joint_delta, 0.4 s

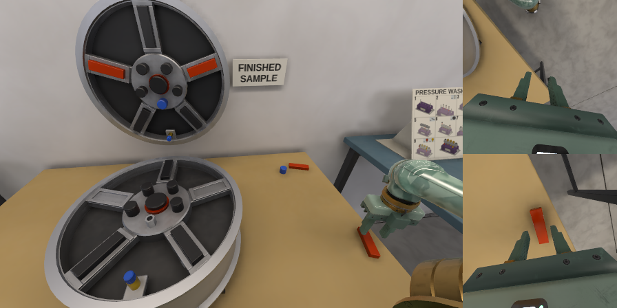R joints 126 129 -117 120 109 -110 -107, 224 -556 54, -1 0 -100, -68 -73 0, 43. L joints 151 85 -117 117 156 -138 102, 385 423 269, -1 0 -100, -28 96 0, 35. Torso joints 235. Base. Head -32 34. Camera 187 -46 527, 71 -44 -56, -52 -85 0

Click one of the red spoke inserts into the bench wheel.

R505504484500482513494500 L501500500500500500500500 B500500500
